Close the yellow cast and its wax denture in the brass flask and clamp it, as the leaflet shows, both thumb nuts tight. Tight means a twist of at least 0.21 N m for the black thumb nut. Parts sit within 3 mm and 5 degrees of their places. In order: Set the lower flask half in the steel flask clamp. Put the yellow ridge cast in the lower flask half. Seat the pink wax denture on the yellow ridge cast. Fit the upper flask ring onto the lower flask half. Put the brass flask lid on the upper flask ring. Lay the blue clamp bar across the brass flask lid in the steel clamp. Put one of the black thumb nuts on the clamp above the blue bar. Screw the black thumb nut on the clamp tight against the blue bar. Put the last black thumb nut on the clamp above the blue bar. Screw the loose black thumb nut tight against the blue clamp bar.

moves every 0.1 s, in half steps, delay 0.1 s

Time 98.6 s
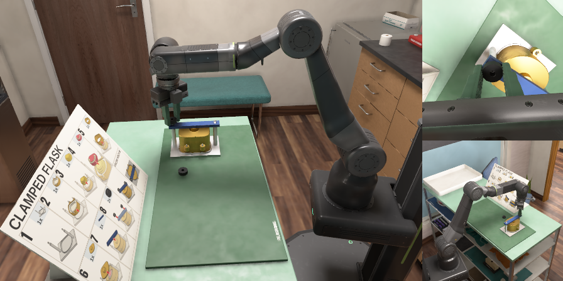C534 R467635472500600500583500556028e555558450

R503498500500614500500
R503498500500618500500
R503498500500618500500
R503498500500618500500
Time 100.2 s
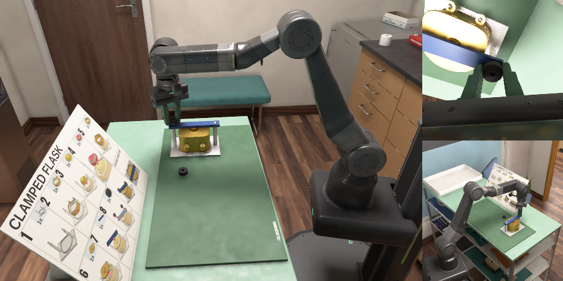C534 R467635472500600500401500483028e555558450

R502498499501618502500
R503498500498618501500
R503498500500618503500
R503498500501614502500
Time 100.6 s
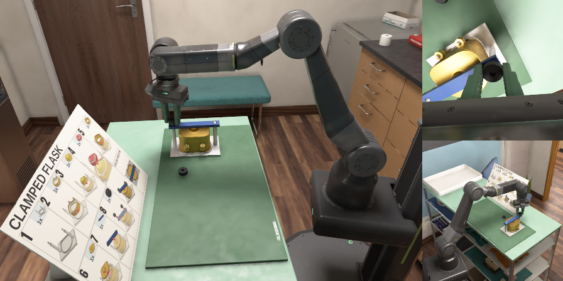C534 R467635472500600500418500558028e555558450

R502498499500602500500
R502498499500584500500
R503498500501550502500
R503498500500518500500
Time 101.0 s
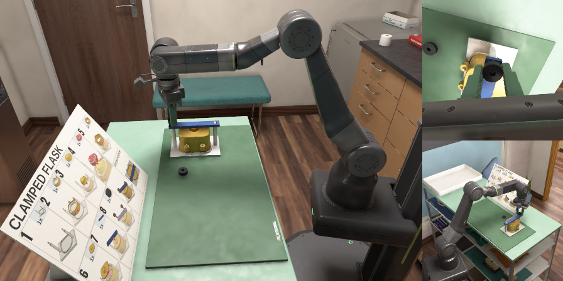C534 R467635472500600500475500597028e556558450

hold
hold
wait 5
R503498500500500500510
hold
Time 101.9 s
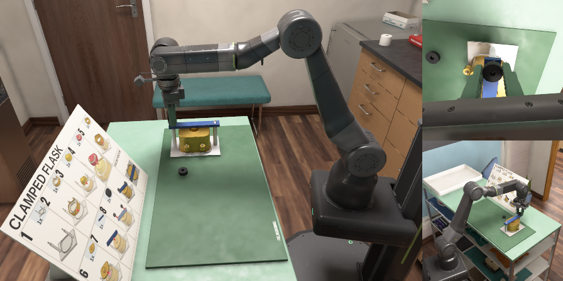C534 R467635472500600500478500598030e555558450

hold
hold
R503500500500472500500
R503500500500426500500
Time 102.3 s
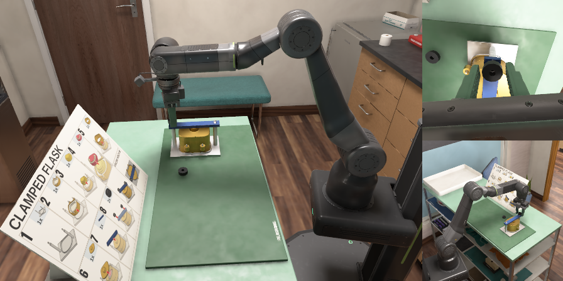C534 R467635473500600500470500595038e556558450

R502498499500394500500
R502498499500384500500
R502498499500382500500
R501498502500382500500
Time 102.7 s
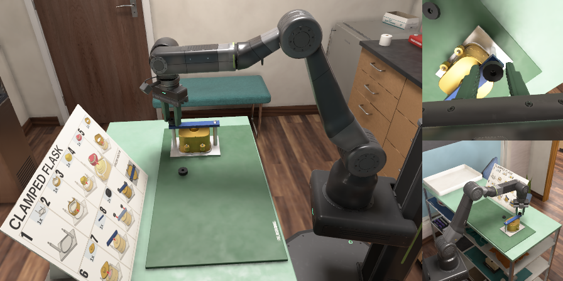C534 R467635472500600500405500530038e555558450

R501498502500382500500
R503500500500384500500
R502500499500384500500
R502498499500382500500
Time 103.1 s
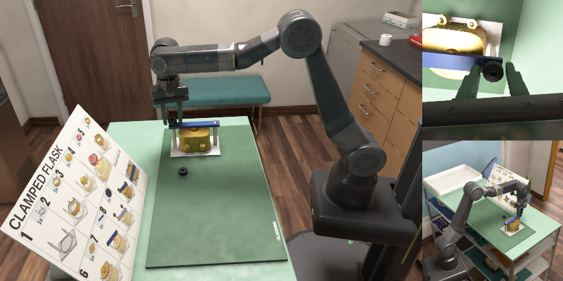C534 R467635472500600500416500445038e555558450

R503498500500382500500
R503498500500382500500
R503498500500382500500
R502498499500384500500
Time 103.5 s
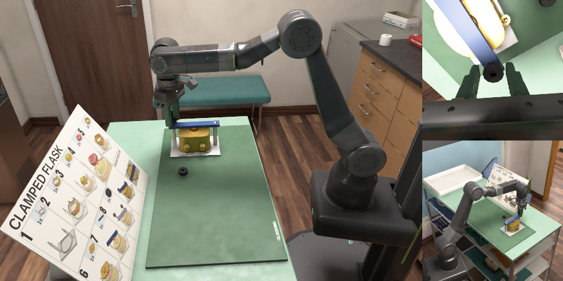C534 R467635473500600500480500402038e555558450

R502498499500384500500
R502498499500382500500
R501500502500382500500
R501500502500384500500
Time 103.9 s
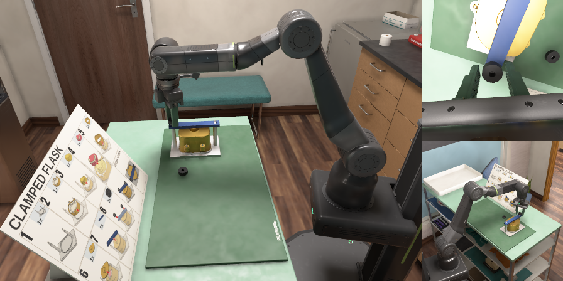C534 R467635472500600500564500423038e555558450

R503498500501384502500
R502498499501382502500
R502498499500382500500
R503498500500382500500
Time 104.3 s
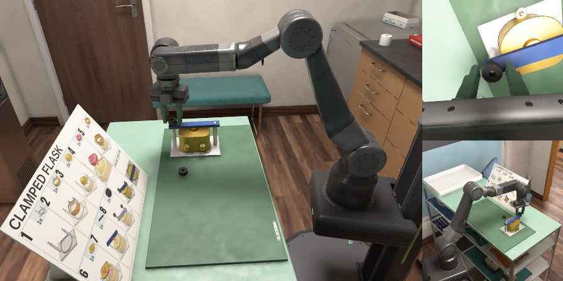C534 R467635472500600500600500501038e555558450

R503498500500390500500
R503498500500404500500
R500500500500432500462
R503498500500470500500
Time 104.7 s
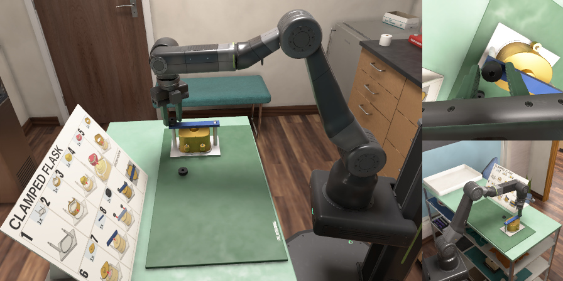C534 R467635473500600500575500566038e555558450

R503498500
R502498499501500502500
R503498500
hold
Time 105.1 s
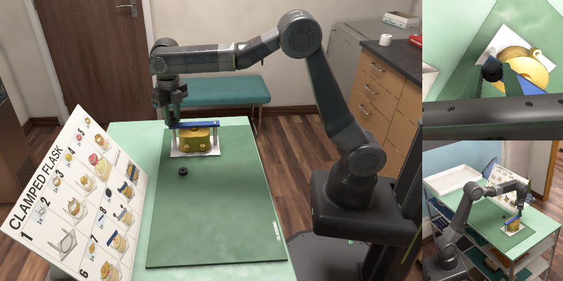C534 R467635472500600500573500568028e555558450

R503498500500528500500
R503498500500574500500
R503498500500606500500
R503498500500616500500
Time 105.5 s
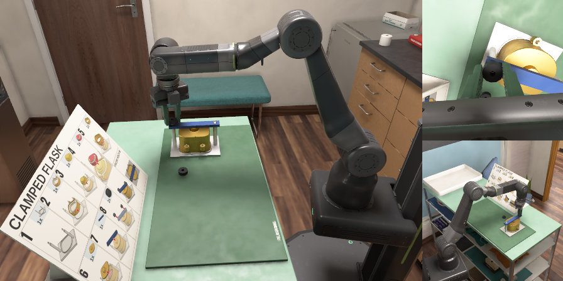C534 R467635472500600500599500516028e555558450

R503498500500618500500
R503498500500618500500
R503498500500618500500
R503498500500618500500
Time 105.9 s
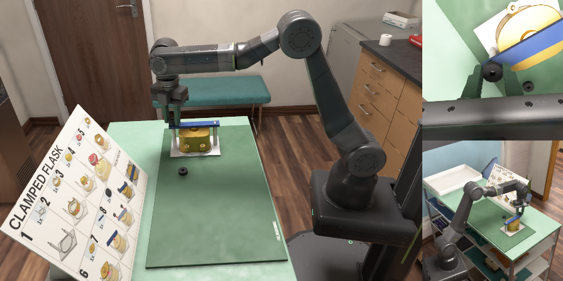C534 R467635472500600500581500441028e555558450

R503498500500616500500
R503498500500616500500
R503498500501618502500
R503498500501618502500
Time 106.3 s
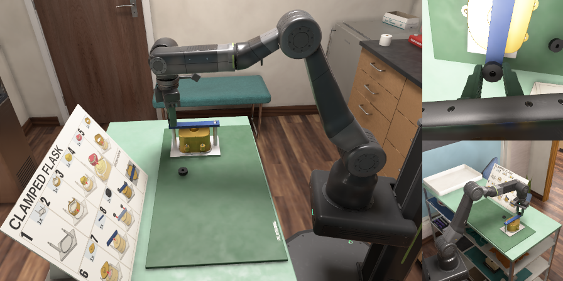C534 R467635472500600500505500400028e555558450

R503498500500618500500
R503498500500618500500
R503498500500618500500
R503498500500616500500
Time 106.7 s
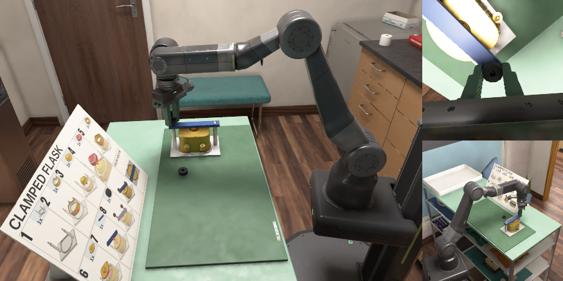C534 R467635472500600500425500434028e555558450

R503498500500616500500
R503498500500618500500
R503498500500618500500
R503498500500618500500
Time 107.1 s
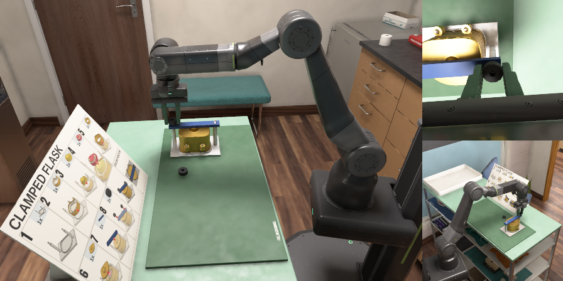C534 R467635472500600500401500517028e555558450

R503498500500618500500
R503498500500618500500
R503498500500610500500
R503498500500596500500
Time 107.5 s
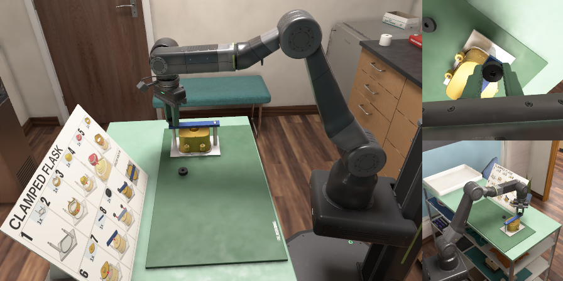C534 R467635472500600500457500590028e555558450

R503498500500568500510
R503498500500530500500
hold
hold
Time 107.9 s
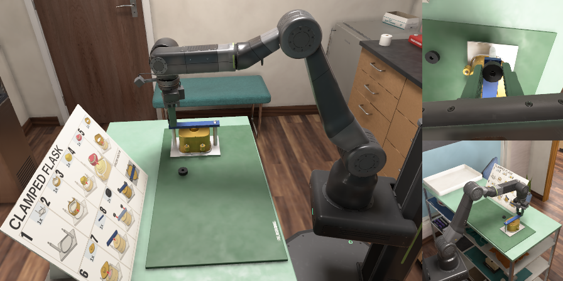C534 R467635472500600500478500597028e555558450

R503498500500500500500
hold
R502500499500474500500
R502500499500426500500
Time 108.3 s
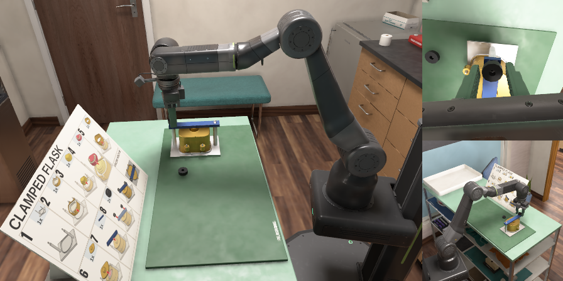C534 R467635472500600500463500593038e555558450

R503498500500394500500
R503498500500384500500
R501498502500382500500
R500498500500382500500
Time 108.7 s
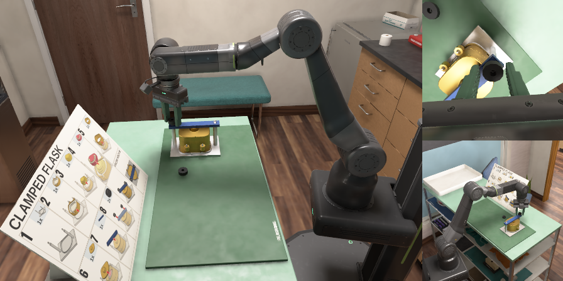C534 R467635473500600500405500530038e555558450

R502498499500382500500
R502498499500382500500
R503498500500384500500
R503500500500384500500
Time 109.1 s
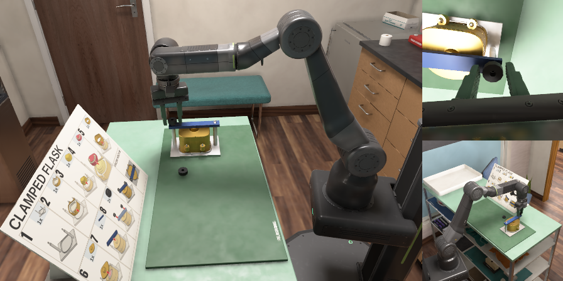C534 R467635472500600500416500445038e555558450

R503500500500382500500
R503498500500382500500
R503498500500382500500
R502498499500384500500
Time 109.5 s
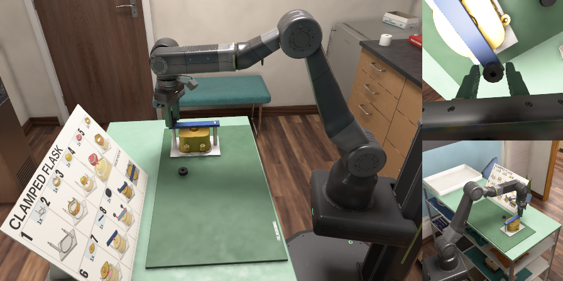C534 R467635473500600500480500402038e555558450

R502498499500384500500
R502498499500382500500
R501498502500382500500
R501500502500382500500
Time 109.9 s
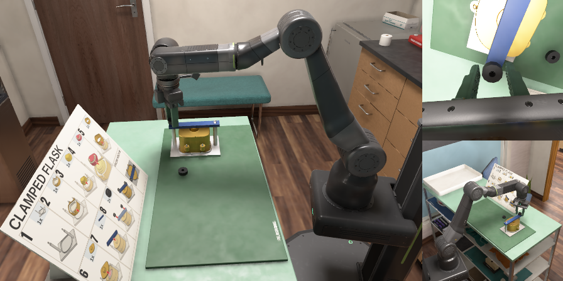C534 R467635472500600500564500423038e555558450

R503500500501384502500
R502498499501384502500
R502496499500382500500
R503498500502382499500
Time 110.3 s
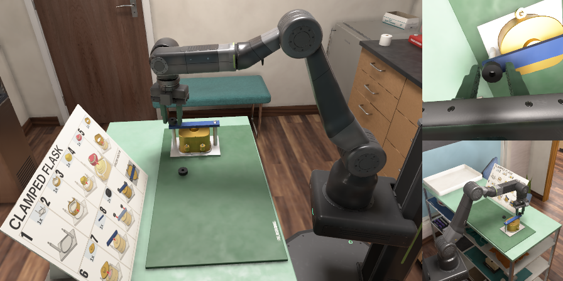C534 R467635472500600500600500501038e555558450

R503500500500390500500
R502498499500404500500
R501498502500432500500
R503498500500470500500
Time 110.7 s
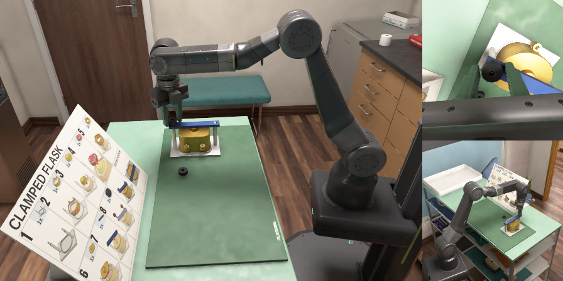C534 R467635472500600500575499566038e555558450

hold
hold
hold
R502500499501500502462
hold
